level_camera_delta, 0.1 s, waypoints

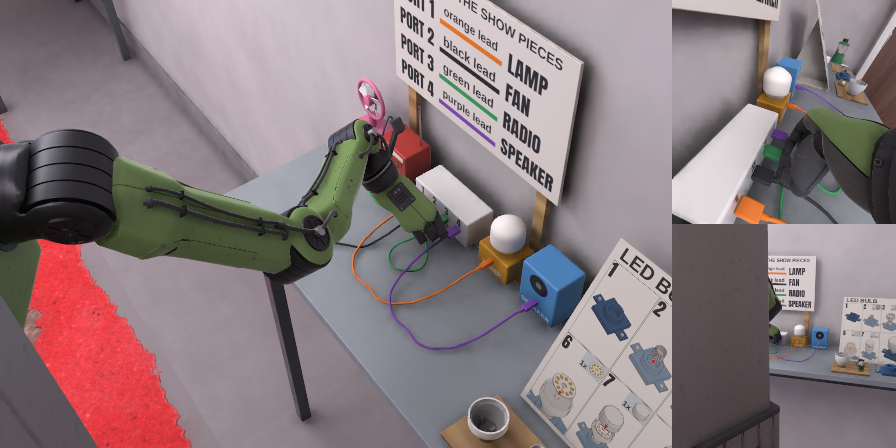R 79 1101 979, 30 93 22, 55 3 -84, 0, tips 18 41 105, 19 55 106, 6 43 72, -10 40 64. Base. Camera 1127, -6 74 67, 100 8 0

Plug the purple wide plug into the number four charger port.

R501497504502500499500t499497502i499501502m500500503r500500502 B500500500
